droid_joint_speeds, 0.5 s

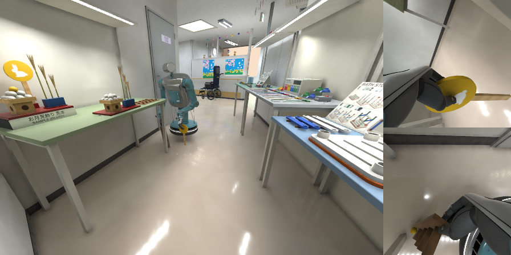R joints 3 19 -28 91 15 -49 151, 338 -146 271, 43 64 -63, -40 -49 -77, 7, tips 13 31 124, 20 52 124, 4 55 124. L joints 0 7 -17 105 -50 -66 41, 395 296 366, -14 49 -86, -96 -28 0, 3, tips 17 -34 124, 25 -51 125, 4 -54 125. Torso joints 19. Base. Camera 1714 1337 1036, -77 -53 -37, -56 83 -1

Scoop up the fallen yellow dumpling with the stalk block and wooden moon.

[0.04, -0.06, -0.01, -0.02, -0.04, -0.03, 0.01, 1.00, 0.000, 0.000, 0.000, 0.000, 0.000, 0.000, 0.000, 0.000, 0.000, 0.00, 0.00, 0.00, 0.00, 0.00, 0.00, 0.00, 1.00, 0.000, 0.000, 0.000, 0.000, 0.000, 0.000, 0.000, 0.000, 0.000, 0.000, 0.000, 0.000, 0.000]
